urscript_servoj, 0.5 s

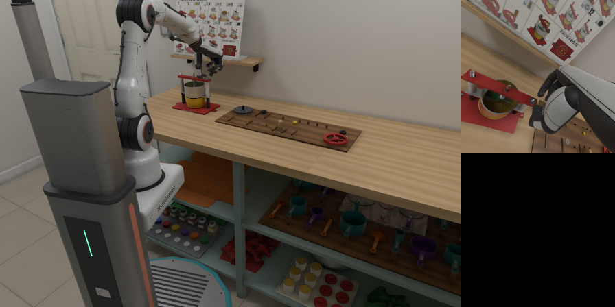R joints -2 18 90 -40 46 32, 746 -20 1029, 2 -2 -100, 91 -42 3, 13, tips 24 42 155, 24 91 157, 9 62 105, -14 57 93, -30 56 84. Torso joints 467. Base. Camera -795 -582 1495, 84 25 -48, 27 -96 -3
servoj([-0.0400, 0.3183, 1.5771, -0.6911, 0.8021, 0.5537])
rq_move(231)
set_thumb([0.024, 0.042, 0.155])
set_index([0.024, 0.091, 0.157])
set_middle([0.009, 0.062, 0.105])
set_ring([-0.014, 0.057, 0.093])
set_little([-0.030, 0.056, 0.084])
set_torso([0.467])
set_base([0.000, 0.000, 0.0000])

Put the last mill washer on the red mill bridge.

servoj([0.1531, 0.2069, 1.7867, -0.4145, 0.5806, 0.2368])
set_thumb([0.024, 0.042, 0.154])
set_index([0.024, 0.090, 0.156])
set_middle([0.008, 0.062, 0.105])
